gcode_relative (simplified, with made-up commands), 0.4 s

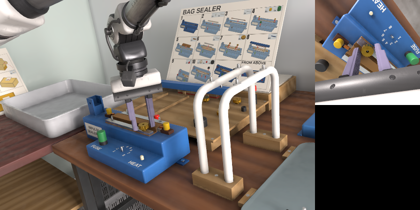R 574 -22 62, 0 0 -100, -76 65 0, 31. Base. Camera 113 -473 328, 71 62 -33, 60 -78 -15

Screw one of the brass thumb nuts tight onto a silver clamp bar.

G91 G1 X0.0 Y0.0 Z0.0 A0.0 B0.0 C0.0 S13.8
